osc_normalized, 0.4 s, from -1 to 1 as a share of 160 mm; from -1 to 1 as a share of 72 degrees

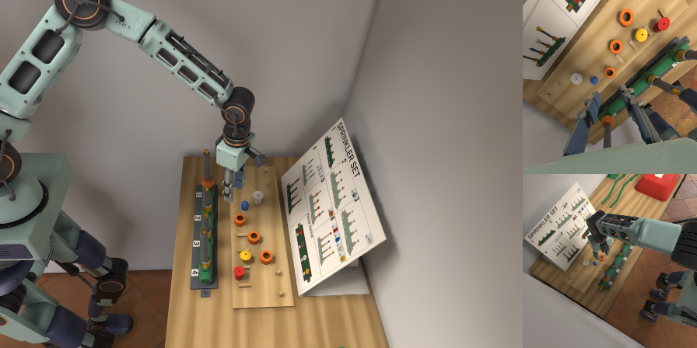R 533 117 135, -1 0 -100, -49 -87 1, 45. Base. Camera 507 -563 912, 10 69 -72, 100 -6 8

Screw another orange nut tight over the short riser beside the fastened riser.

[0.107, -0.114, -0.355, 0.000, 0.002, 0.363, 0.34, 0.000, 0.000, 0.000]
